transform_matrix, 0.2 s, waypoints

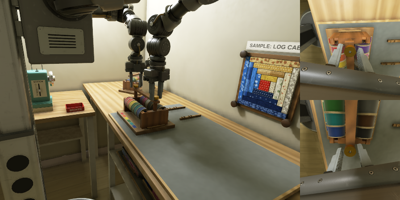R 402 -130 973, 0 0 -100, 98 18 0, 36. L 418 89 974, 0 0 -100, 95 -32 0, 36. Base. Camera -30 -771 1206, 51 81 -31, 85 -52 4
right matrix: -0.181 0.984 0.002 0.402 0.984 0.181 0.001 -0.130 0.000 0.002 -1.000 0.973; gripper: 0.036
left matrix: 0.324 0.946 0.005 0.418 0.946 -0.324 -0.002 0.089 0.000 0.005 -1.000 0.974; gripper: 0.036
base: 0.000 0.000 0.000

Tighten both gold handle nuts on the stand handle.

right matrix: -0.642 0.767 0.001 0.402 0.767 0.642 0.002 -0.130 0.001 0.002 -1.000 0.973
left matrix: -0.184 0.983 0.000 0.417 0.983 0.184 -0.006 0.089 -0.006 -0.001 -1.000 0.974
